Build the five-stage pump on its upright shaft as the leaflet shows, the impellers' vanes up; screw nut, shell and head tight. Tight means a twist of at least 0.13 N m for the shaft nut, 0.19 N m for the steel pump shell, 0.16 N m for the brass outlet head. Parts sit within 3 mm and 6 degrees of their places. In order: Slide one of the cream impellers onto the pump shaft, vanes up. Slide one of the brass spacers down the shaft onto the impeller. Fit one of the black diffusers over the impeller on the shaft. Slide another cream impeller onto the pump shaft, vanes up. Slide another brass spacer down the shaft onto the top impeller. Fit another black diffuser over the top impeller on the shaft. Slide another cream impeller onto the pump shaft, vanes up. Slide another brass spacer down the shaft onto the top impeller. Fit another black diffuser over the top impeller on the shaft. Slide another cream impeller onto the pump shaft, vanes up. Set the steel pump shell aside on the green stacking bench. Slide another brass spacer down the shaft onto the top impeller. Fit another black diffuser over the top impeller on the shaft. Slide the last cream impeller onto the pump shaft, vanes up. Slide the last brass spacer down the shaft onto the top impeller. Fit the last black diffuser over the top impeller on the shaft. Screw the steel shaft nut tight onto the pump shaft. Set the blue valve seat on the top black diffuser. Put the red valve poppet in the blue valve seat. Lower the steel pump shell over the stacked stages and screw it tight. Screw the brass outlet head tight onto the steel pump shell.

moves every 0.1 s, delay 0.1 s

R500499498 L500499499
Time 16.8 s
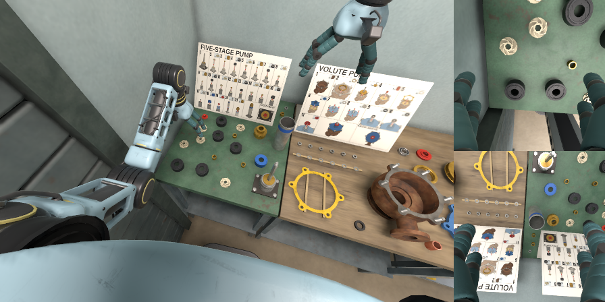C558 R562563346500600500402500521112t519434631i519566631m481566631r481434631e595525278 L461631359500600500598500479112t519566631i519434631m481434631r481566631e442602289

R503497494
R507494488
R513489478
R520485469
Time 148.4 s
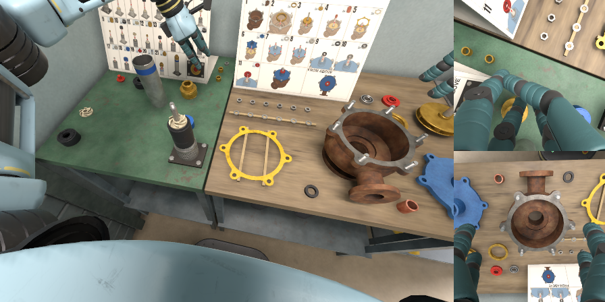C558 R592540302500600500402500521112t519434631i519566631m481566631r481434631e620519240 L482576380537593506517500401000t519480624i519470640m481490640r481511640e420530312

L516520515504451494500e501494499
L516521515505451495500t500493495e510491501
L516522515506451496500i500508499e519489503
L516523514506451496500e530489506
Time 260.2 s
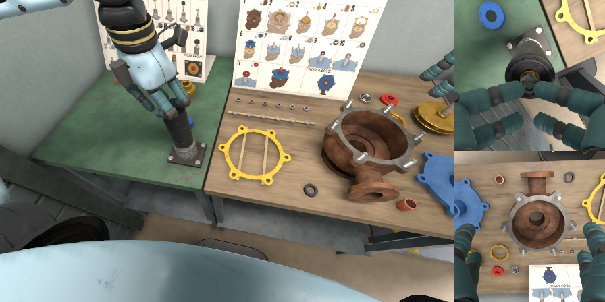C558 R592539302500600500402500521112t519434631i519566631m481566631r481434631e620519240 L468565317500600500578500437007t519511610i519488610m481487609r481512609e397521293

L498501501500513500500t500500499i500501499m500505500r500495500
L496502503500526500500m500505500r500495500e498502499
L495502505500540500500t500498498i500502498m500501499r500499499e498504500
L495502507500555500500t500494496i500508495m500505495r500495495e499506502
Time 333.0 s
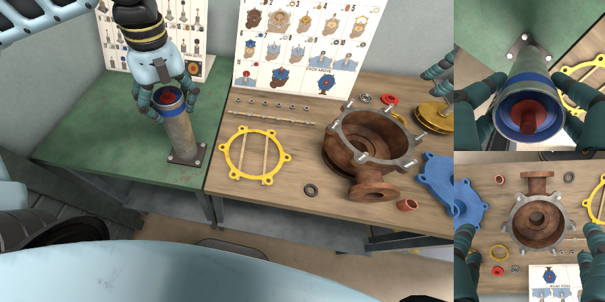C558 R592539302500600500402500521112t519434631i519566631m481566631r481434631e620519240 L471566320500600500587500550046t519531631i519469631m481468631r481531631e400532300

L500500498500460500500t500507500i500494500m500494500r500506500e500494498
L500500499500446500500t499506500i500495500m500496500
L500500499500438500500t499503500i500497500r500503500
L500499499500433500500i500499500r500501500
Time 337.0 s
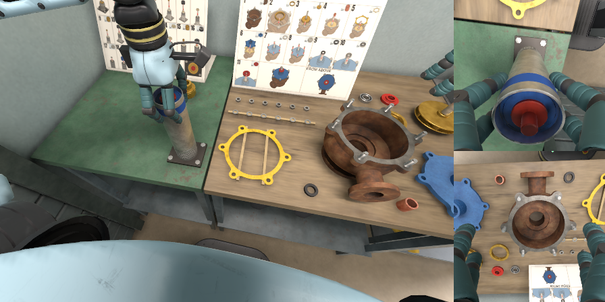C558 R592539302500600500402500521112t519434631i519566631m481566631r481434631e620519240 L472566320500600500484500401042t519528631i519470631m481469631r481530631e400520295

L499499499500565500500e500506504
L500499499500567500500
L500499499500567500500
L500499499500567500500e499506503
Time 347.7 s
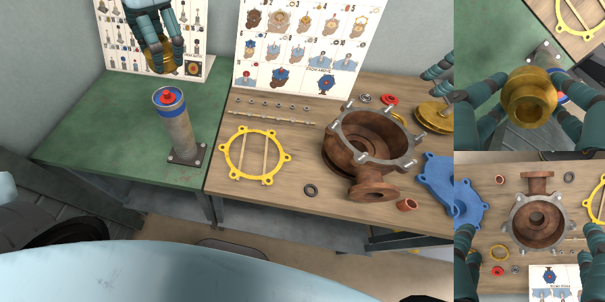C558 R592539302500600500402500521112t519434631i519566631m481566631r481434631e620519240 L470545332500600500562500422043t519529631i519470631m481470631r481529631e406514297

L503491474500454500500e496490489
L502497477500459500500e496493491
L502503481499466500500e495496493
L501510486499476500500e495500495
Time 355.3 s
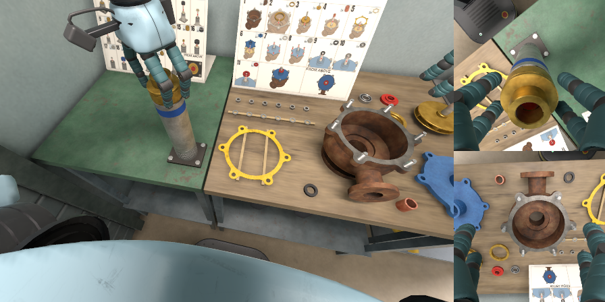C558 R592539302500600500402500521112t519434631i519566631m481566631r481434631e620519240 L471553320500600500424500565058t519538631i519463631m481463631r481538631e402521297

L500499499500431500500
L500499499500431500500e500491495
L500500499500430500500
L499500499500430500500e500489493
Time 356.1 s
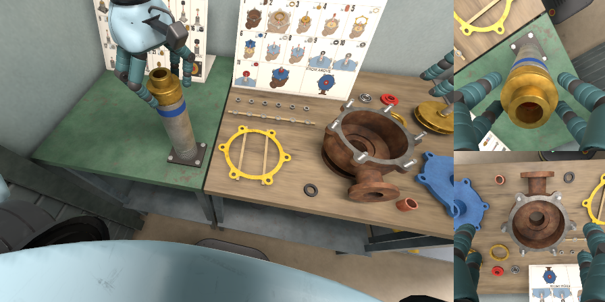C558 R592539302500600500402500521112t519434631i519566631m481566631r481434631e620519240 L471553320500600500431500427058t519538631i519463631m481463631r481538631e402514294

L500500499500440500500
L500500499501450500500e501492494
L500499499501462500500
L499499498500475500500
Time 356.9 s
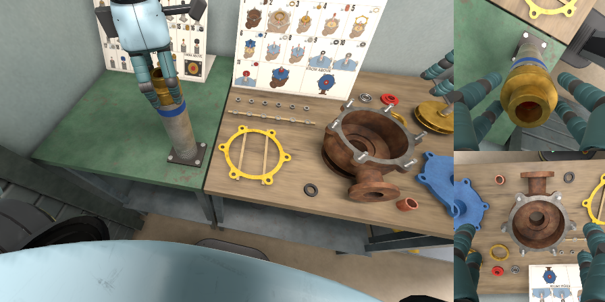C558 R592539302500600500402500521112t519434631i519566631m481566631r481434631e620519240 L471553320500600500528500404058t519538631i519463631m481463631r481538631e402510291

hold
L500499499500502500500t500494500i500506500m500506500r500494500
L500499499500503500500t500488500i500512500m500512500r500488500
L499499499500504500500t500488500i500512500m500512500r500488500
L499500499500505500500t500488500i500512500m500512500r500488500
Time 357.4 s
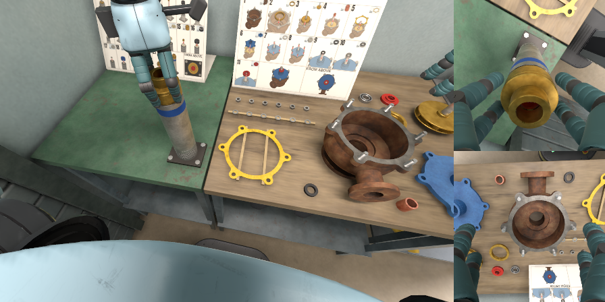C558 R592539302500600500402500521112t519434631i519566631m481566631r481434631e620519240 L471553320500600500527500404054t519535631i519465631m481465631r481536631e402510291

L499500499500508499500t500498500i500505499m500504499r500496499
L499500499500513499500t499493498i500513497m500512497r500488497
L499500499500526500500t499488496i500521494m500520494r500481494
L499500499500540500500t500487496i500521494m500521494r500479494e500504504
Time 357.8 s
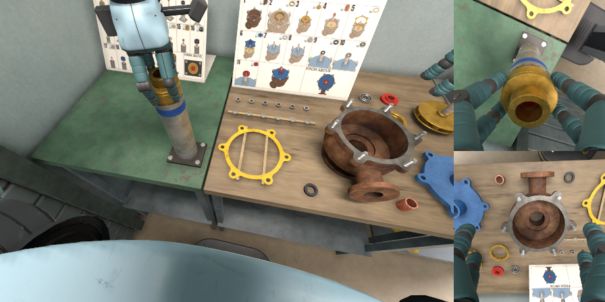C558 R592539302500600500402500521112t519434631i519566631m481566631r481434631e620519240 L471553320500600500518500402044t519530631i519469632m481469631r481531632e402511291

L499500499501553500500t500487497
L499500499500562500500
L499500499500566500500e500509507
L499500499500568500500
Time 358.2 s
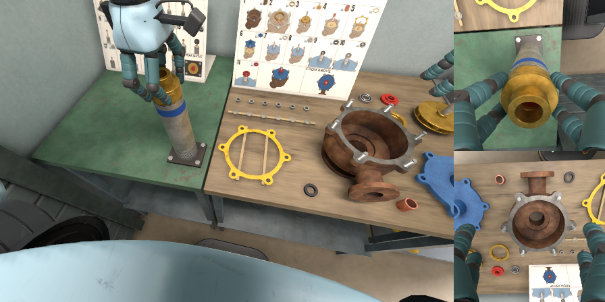C558 R592539302500600500402500521112t519434631i519566631m481566631r481434631e620519240 L471553320500600500465500406043t519529631i519470631m481470631r481530631e401513293

L499500499500569500500
L499500499500569500500e501508506
L499499499500569500500
L499499499500569500500
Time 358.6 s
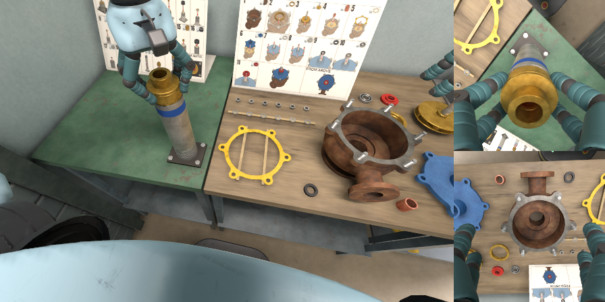C558 R592539302500600500402500521112t519434631i519566631m481566631r481434631e620519240 L471553320500600500408500460043t519529631i519470631m481470631r481530631e401517295

L499500499500569500500e502507506
L500499499500568500500
L499499499500568500500
L499500499500568500500e501507505
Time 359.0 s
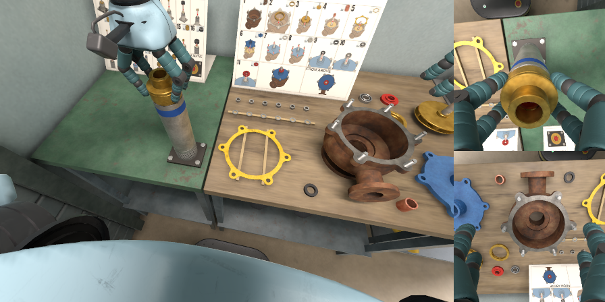C558 R592539302500600500402500521112t519434631i519566631m481566631r481434631e620519240 L471553320500600500407500538043t519529631i519470631m481470631r481530631e401519297

L499500499500569500500
L499499499500569500500
L499499499500569500500e502507505
L499500499500569500500
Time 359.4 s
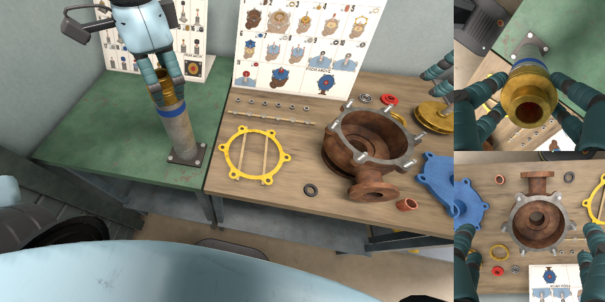C558 R592539302500600500402500521112t519434631i519566631m481566631r481434631e620519240 L471553320500600500462500593043t519529631i519470631m481470631r481530631e402522298

L499499499500569499500
L499499499500568499500e502506504
L499499499500563500500
L499499499501556500500
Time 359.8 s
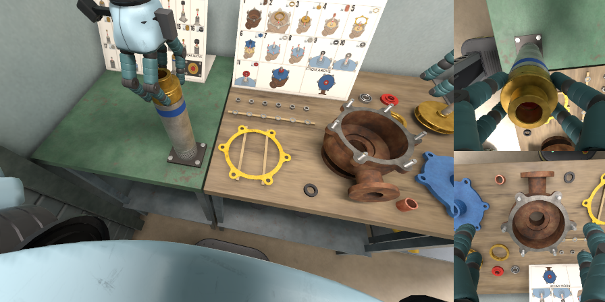C558 R592539302500600500402500521112t519434631i519566631m481566631r481434631e620519240 L471553320500600500540500592043t519529631i519470631m481470631r481530631e402525300

L499499499501543500500
L499499499500531500500
L499499499500518500500
hold
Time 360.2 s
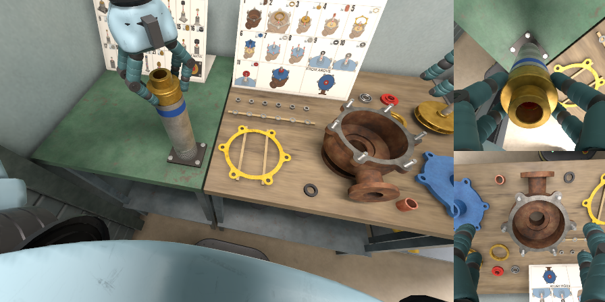C558 R592539302500600500402500521112t519434631i519566631m481566631r481434631e620519240 L471553320500600500580500560043t519529631i519470631m481470631r481530631e403527301

hold
hold
hold
L499499499500499500500t499491498i500516496m500515496r500485496
L499499499500497500500t500497499i500505499m500505499r500495499
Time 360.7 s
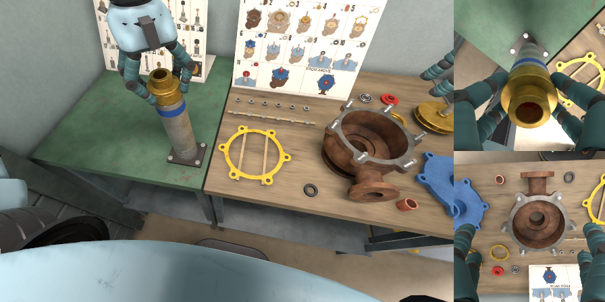C558 R592539302500600500402500521112t519434631i519566631m481566631r481434631e620519240 L471553320500600500586500551043t519529631i519470631m481470631r481530631e403527301

L499499499500493500500t500501500i500499500m500499500r500501500
L499499499500487500500t500503500i500497500m500497500r500503500
L499499499500474500500t500505500i500495500m500495500r500505500e499495497
L499500499500460500500t500506500i500493500m500494500r500507500
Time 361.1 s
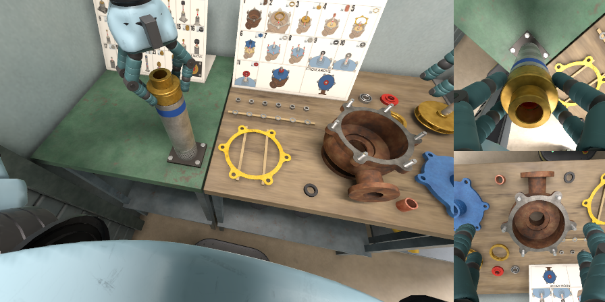C558 R592539302500600500402500521112t519434631i519566631m481566631r481434631e620519240 L471553320500600500581500559048t519532631i519468631m481468631r481532631e403527301

L500500499500446500500
L500500499500437500500i500497500m500497500r500503500e499492496
L500499499500433500500m500499500
L499499499500431500500
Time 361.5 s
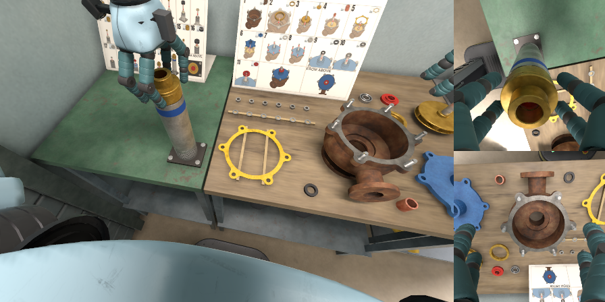C558 R592539302500600500402500521112t519434631i519566631m481566631r481434631e620519240 L471553320500600500532500595058t519537631i519463631m481463631r481538631e402525300

L499499499500431500500e499492495
L499500499500430500500
L500500499500430500500
L500500499500430500500e499491495
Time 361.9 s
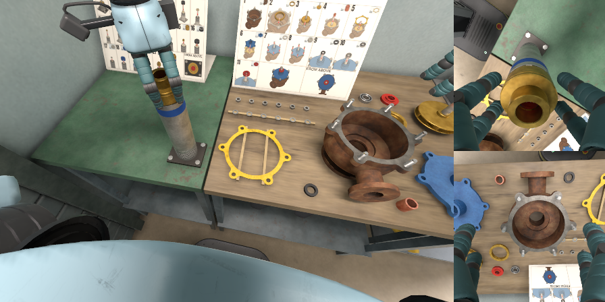C558 R592539302500600500402500521112t519434631i519566631m481566631r481434631e620519240 L471553320500600500453500588058t519537631i519463631m481463631r481538631e402522298

L500499499500431500500
L499499499500431500500
L499499498500431500500e499491494
L499500499500430500500
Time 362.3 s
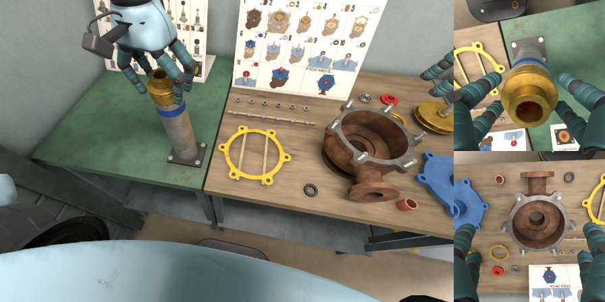C558 R592539302500600500402500521112t519434631i519566631m481566631r481434631e620519240 L471553320500600500404500528058t519537631i519463631m481463631r481538631e402519297

L500499499500430499500
L500499499500430499500e500491494
L499500499500431500500
L499500499500431500500
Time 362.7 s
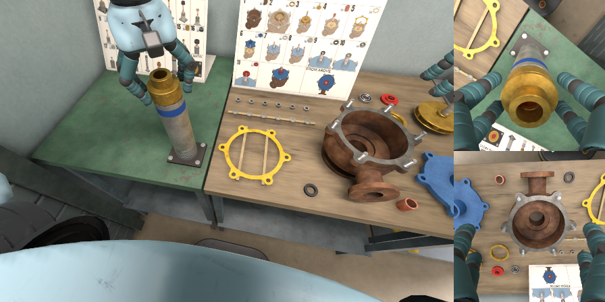C558 R592539302500600500402500521112t519434631i519566631m481566631r481434631e620519240 L471553320500600500414500449058t519537631i519463631m481463631r481538631e401517295

L499500499500430500500e501490493
L499499499500431500500
L500499499500436500500
L500499499500444500500
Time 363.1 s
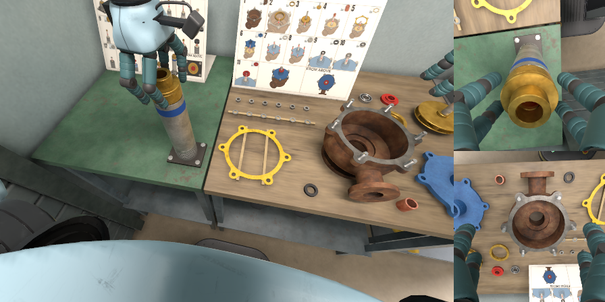C558 R592539302500600500402500521112t519434631i519566631m481566631r481434631e620519240 L471553320500600500477500403058t519537631i519463631m481463631r481538631e402513292

L499499499500456500500e500493495
L499500499500469500500
L499499499501482500500
hold
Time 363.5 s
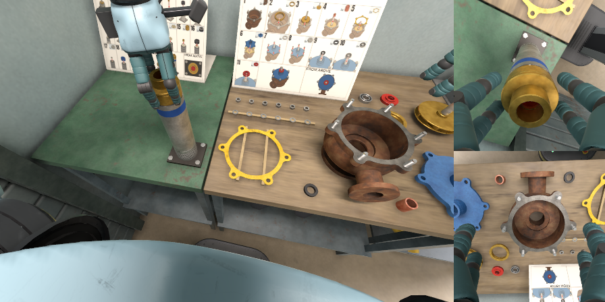C558 R592539302500600500402500521112t519434631i519566631m481566631r481434631e620519240 L471553320500600500526500403058t519537631i519463631m481463631r481538631e402511291

hold
L500500499
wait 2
L499500498500501499500t499488501i500512500m500512500r500488500
L499499498500503499500
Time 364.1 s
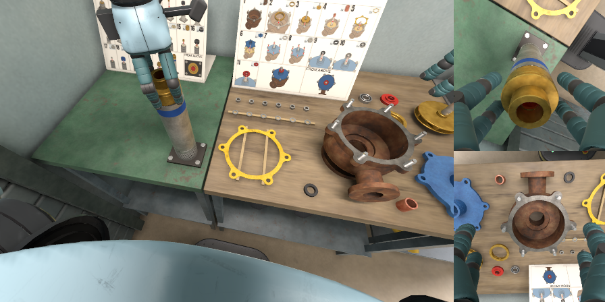C558 R592539302500600500402500521112t519434631i519566631m481566631r481434631e620519240 L471553320500600500530500404058t519537631i519463631m481463631r481538631e402511291

L499499499500504500500t500488500i500512500m500512500r500488500
L499499499500505500500t500499499i500502499m500502499r500498499
L499500499500508500500t500494498i500510498m500509498r500492498
L499500499500513500500t500489497i500518496m500517496r500484496
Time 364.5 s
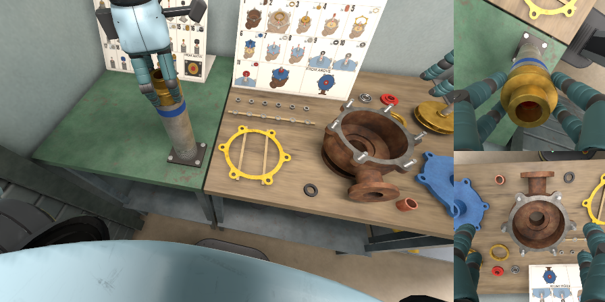C558 R592539302500600500402500521112t519434631i519566631m481566631r481434631e620519240 L471553320500600500526500403045t519530632i519469632m481469632r481531632e402511291

L500500499500526500500t500485496i500523494m500522494r500479494
L500499499500540500500i500522494e501504504
L500499499500553500500
L500499499500562500500
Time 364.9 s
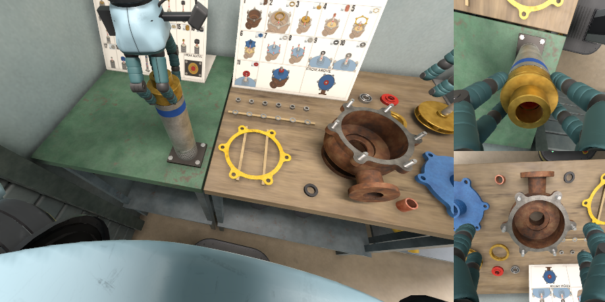C558 R592539302500600500402500521112t519434631i519566631m481566631r481434631e620519240 L471553320500600500493500400043t519529631i519470631m481470631r481530631e402512292

L500499499500566500500e500509507
L500499499500568500500
L500499499500569500500
L500499499500569500500e501508506
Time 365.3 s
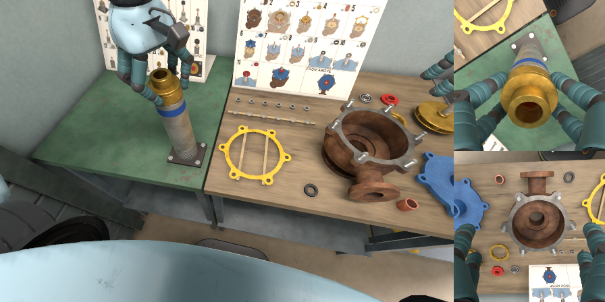C558 R592539302500600500402500521112t519434631i519566631m481566631r481434631e620519240 L471553320500600500433500426043t519529631i519470631m481470631r481530631e401515294

L500499499500569500500
L500499499500569500500
L500499498500569500500e501506505
L500499498500568500500
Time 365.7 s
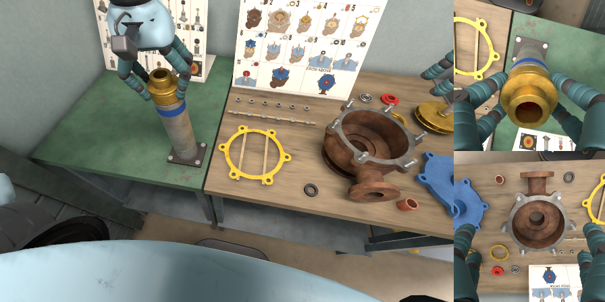C558 R592539302500600500402500521112t519434631i519566631m481566631r481434631e620519240 L471553320500600500400500507043t519529631i519470631m481470631r481530631e401518296

L500499498500568500500
L500499498500569500500
L500499498500569500500e501507505
L500499498501569500500
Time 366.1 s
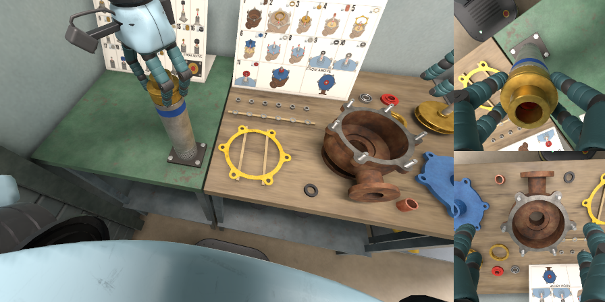C558 R592539302500600500402500521112t519434631i519566631m481566631r481434631e620519240 L471553320500600500435501576043t519529631i519470631m481470631r481530631e402521297

L499499498501569500500
L499499498500569500500e502507505
L499499498500569500500
L499499498500568500500
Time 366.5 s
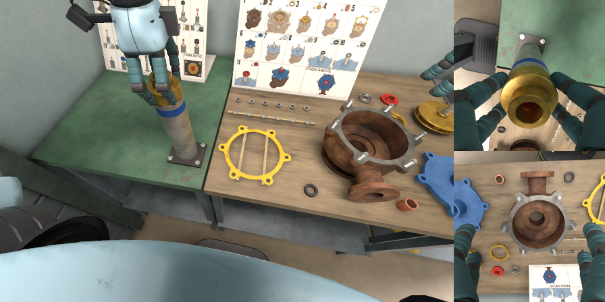C558 R592539302500600500402500521112t519434631i519566631m481566631r481434631e620519240 L471554320500600500509500600043t519529631i519470631m481470631r481530631e402524299

L499499498500563499500e502506504
L499499498500556499500
L499499498500543499500
L499499499501531500500
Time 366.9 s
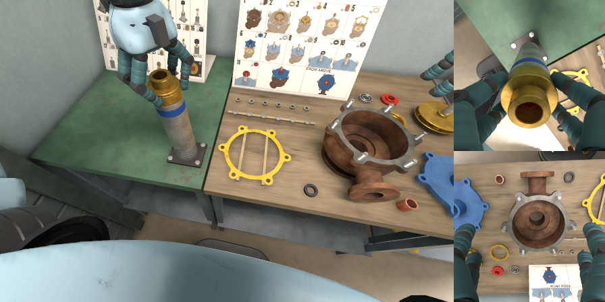C558 R592539302500600500402500521112t519434631i519566631m481566631r481434631e620519240 L471554320500600499567500574043t519529631i519470631m481470631r481530631e402526300

L499499499501518500500
hold
L499499499500503500500
hold
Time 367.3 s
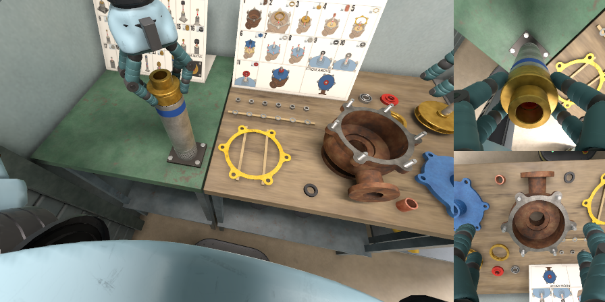C558 R592539302500600500402500521112t519434631i519566631m481566631r481434631e620519240 L471554320500600500585500553043t519529631i519470631m481470631r481530631e403527301

hold
hold
L499499499500498500500t499493499i501511498m501511498r501490498
L499499499500496499500t500499500i500499500m500501500r500501500
L499499499500493499500t500502500i500498500m500498500r500502500
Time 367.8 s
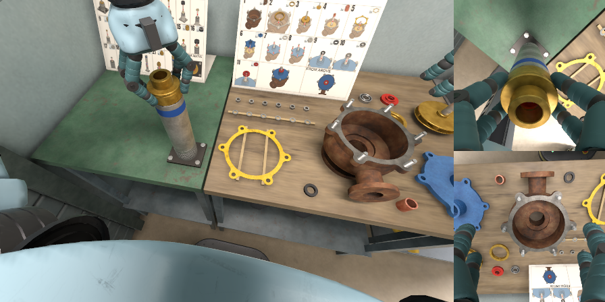C558 R592539302500600500402500521112t519434631i519566631m481566631r481434631e620519240 L471554320500600500585500553044t519530631i519470631m481470631r481530631e403527301

L499499499500487500500t500504500i500496500m500496500r500504500
L499499499500474500500t500506500i500494500m500494500r500506500e500495498
L499499499500460500500t500507500i500494500m500494500r500506500
L499500498500447500500t500504500i500496500m500496500r500504500
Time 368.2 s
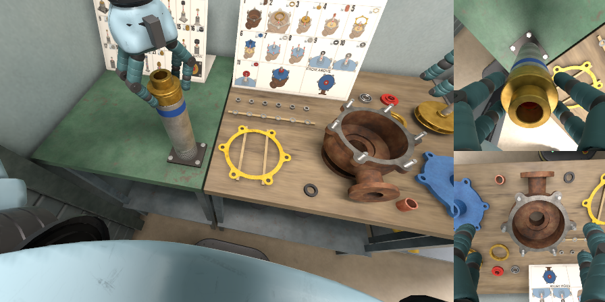C558 R592539302500600500402500521112t519434631i519566631m481566631r481434631e620519240 L471553320500600500577500564051t519534631i519466631m481467631r481534631e403527301

L499500498500438500500e500492496
L500500499500433500500
L500499499500431500500
L500500499500431500500e500491495
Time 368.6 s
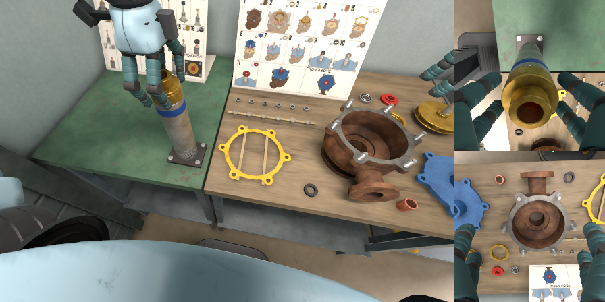C558 R592539302500600500402500521112t519434631i519566631m481566631r481434631e620519240 L471554320501600500521500598059t519538631i519463631m481463631r481537631e402524299

L500500499499431500500t499499500
L499500499499431500500
L499499499499431500500e500491495
L499499499500430500500
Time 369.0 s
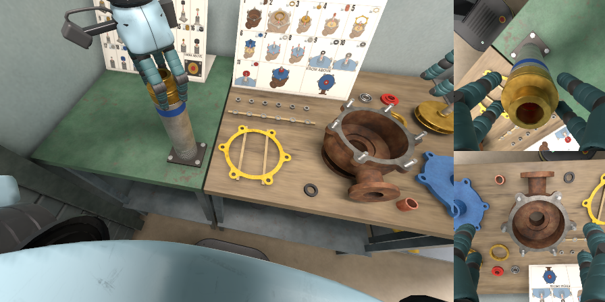C558 R592539302500600500402500521112t519434631i519566631m481566631r481434631e620519240 L471553320501600500436500577058t518537631i519463631m481463631r481537631e402522298

L500499499500430500500
L500500499500431500500e500491495
L500500499500431500500
L499499499500431500500
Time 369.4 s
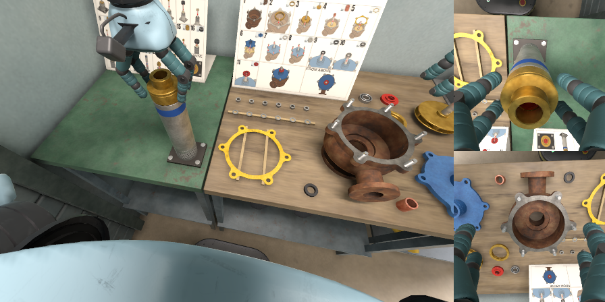C558 R592539302500600500402500521112t519434631i519566631m481566631r481434631e620519240 L471553320500600500401500516058t518537631i519463631m481463631r481537631e401519296

L499499499500431500500e500491494
L499500499499431500500
L499500499500431500500
L499499499500430500500e500491494
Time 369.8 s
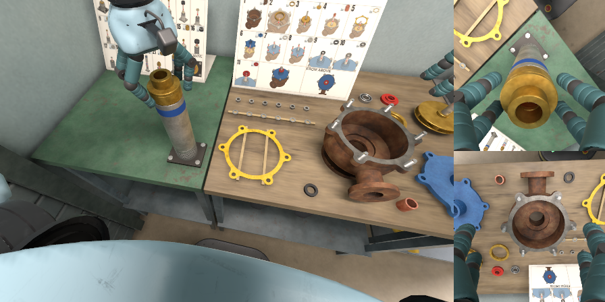C558 R592539302500600500402500521112t519434631i519566631m481566631r481434631e620519240 L471554320500600500426500433058t518537631i519463631m481463631r481537631e401516294

L499499499500431500500
L500499499500436500500
L500500499500444500500e501491494
L500500499500456500500
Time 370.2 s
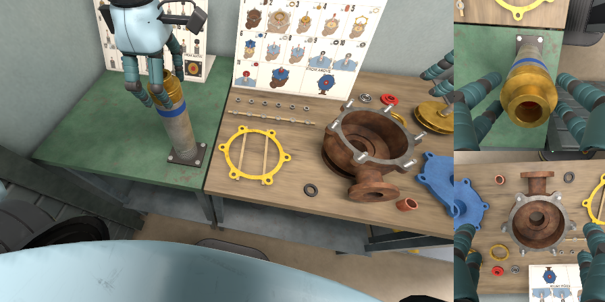C558 R592539302500600500402500521112t519434631i519566631m481566631r481434631e620519240 L471554320500600500494500400058t518537631i519463631m481463631r481537631e401513292

L499499499501469500500
L499499499500482500500
hold
L499500499500497500500
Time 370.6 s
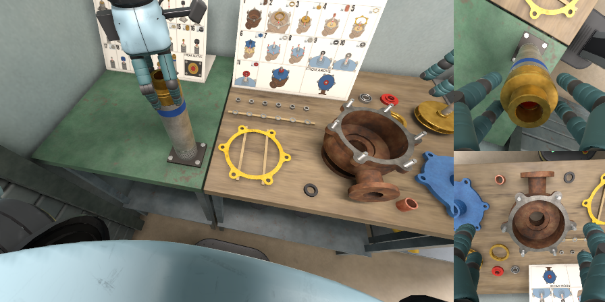C558 R592539302500600500402500521112t519434631i519566631m481566631r481434631e620519240 L471554320500600500528500404058t518537631i519463631m481463631r481537631e402511291

hold
hold
hold
L500499499500502500500t500488500i500512500m500512500r500488500
L500499499500503500500
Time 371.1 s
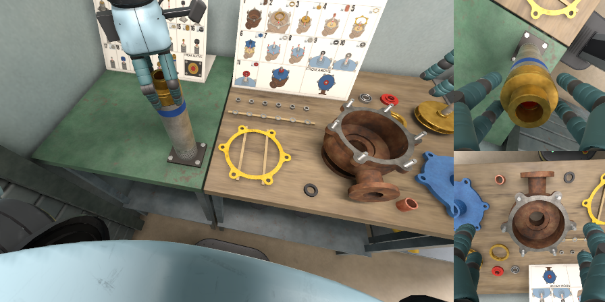C558 R592539302500600500402500521112t519434631i519566631m481566631r481434631e620519240 L471554320500600500530500405058t518537631i519463631m481463631r481537631e401511291

L500499499500504500500t500488500i500512500m500512500r500488500
L499500499500505500500t500499500i500502500m500502500r500498500
L499500499500508500500t500494498i500510497m500509497r500492498
L499500499500513500500t500489497i500518495m500517495r500485496
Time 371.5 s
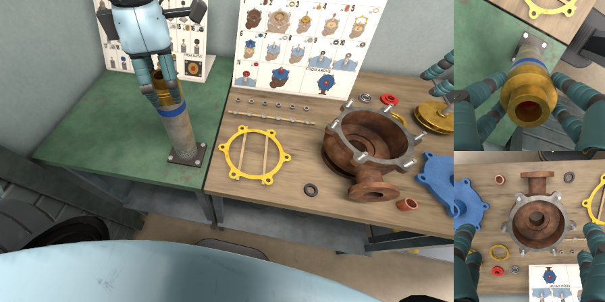C558 R592539302500600500402500521112t519434631i519566631m481566631r481434631e620519240 L471553320500600500527500404046t518530632i519468632m481469632r481530632e402511291

L499500499500526499500t500485496i500523493m500522493r500479494
L500499499500540499500m500521494e500504503
L500499499501554500500
L500499499501562500500
